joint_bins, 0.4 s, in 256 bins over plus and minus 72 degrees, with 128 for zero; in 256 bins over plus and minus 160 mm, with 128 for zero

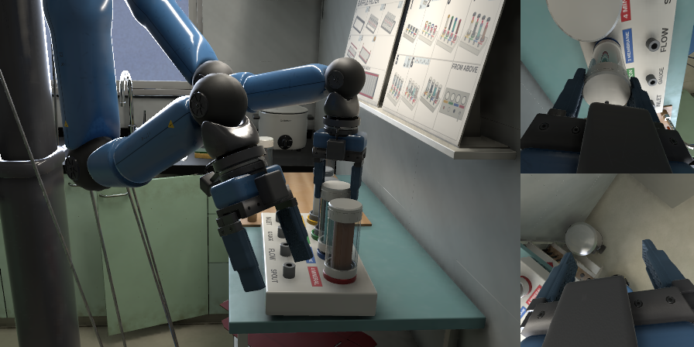R joints 42 -5 127 -1 -94 1, 377 -486 202, 34 -32 -88, -68 -73 0, 94. L joints -40 41 62 0 -102 -75, 527 -159 187, 0 0 -100, -91 42 0, 60. Torso joints 824. Base. Camera 310 -1028 486, 7 96 -28, 100 -7 2

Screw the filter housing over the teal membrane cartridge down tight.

128 128 128 128 128 128 255 128 128 128 128 128 48 134 128 128 128 128
